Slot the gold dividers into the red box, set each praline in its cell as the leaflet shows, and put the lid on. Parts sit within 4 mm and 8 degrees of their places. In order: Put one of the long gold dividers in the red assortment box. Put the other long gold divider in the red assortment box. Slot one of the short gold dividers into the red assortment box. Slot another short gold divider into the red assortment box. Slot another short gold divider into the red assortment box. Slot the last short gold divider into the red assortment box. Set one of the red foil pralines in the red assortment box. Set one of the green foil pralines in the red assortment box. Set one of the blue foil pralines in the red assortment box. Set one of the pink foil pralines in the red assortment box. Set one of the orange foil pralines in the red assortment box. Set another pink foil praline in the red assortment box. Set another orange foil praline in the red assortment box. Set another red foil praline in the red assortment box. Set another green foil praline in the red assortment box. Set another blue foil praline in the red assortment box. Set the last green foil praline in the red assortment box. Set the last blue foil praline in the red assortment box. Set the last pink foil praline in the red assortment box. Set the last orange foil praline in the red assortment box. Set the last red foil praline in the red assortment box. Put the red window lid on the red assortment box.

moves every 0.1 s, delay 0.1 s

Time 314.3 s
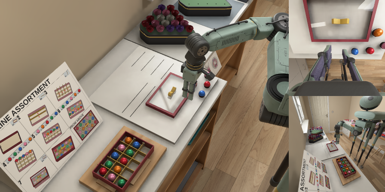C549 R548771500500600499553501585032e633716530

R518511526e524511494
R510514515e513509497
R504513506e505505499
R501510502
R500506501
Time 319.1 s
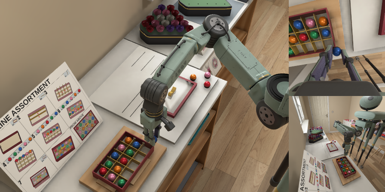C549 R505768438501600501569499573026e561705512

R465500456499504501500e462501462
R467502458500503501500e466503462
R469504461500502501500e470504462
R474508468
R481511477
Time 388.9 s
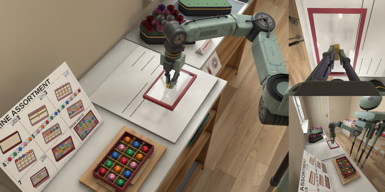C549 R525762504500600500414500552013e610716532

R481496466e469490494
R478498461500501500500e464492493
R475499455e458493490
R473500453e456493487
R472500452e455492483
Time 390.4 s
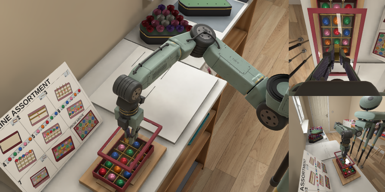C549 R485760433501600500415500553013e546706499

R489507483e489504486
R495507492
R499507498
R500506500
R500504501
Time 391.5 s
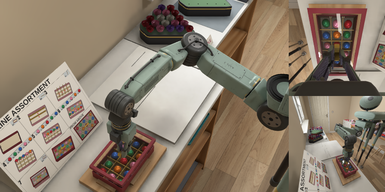C549 R480765425500600500415500553013e540709492

R500506502498500499500
R500505502498500499500
R500505501
R499505501
R500505500
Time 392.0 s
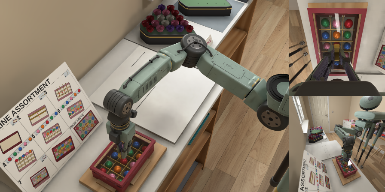C549 R480768426502600497415503553013e540711494

R500505500
R500505500
R500504499
R501501498
R501500497
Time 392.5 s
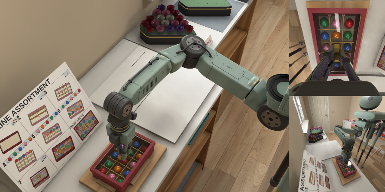C549 R480771425502600497415503553013e540713494

R500500498
R500502499
R500503500501500501500
R500504500502500501500
R500504500502500501500
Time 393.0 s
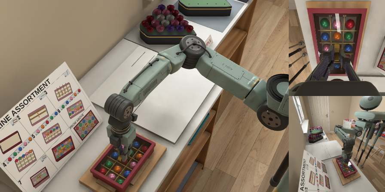C549 R480771425501600498415502553013e540713493

R500505500502500501500e500495498
R500505500e500497499
R501504500
R501505500
hold
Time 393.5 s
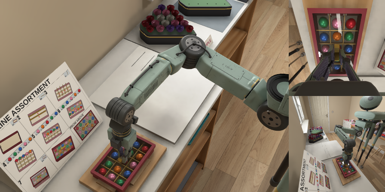C549 R480774425500600500415500553013e540713493

hold
hold
R499500500500500500540
R499500500500500500540
R500499500500500500540
R500497500501500500540
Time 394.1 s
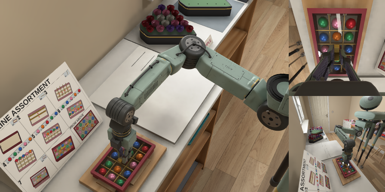C549 R480774425500600500415500553018e540713493

R500494500501500500540
R500490500500500500540
R500481500500500500540
R500471500500500500540
R500462499500500500540e503481494
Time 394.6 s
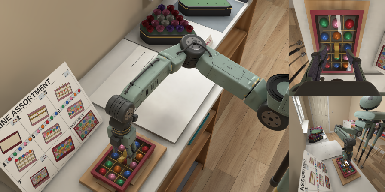C549 R480769425500600500415500553061e540711493

R499457498500500500540e503478492
R498462495500500499540e500482489
R496468493500500499533e498486487
R494479491
R493487490
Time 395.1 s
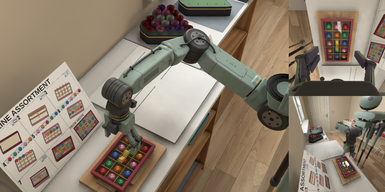C549 R479750423500600500415500553105e540702488

R495494491
R497498495
hold
R499500500
hold
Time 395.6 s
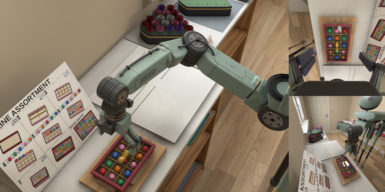C549 R477746419501600500415500553120e538701483

hold
hold
hold
hold
hold
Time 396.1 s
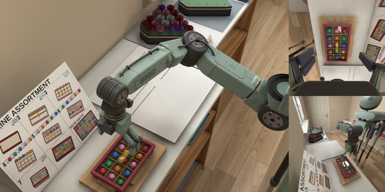C549 R477746419500600500415500553120e538701483

hold
hold
hold
hold
hold
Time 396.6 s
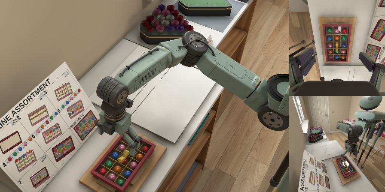C549 R477746419500600500415500553120e538701483

done
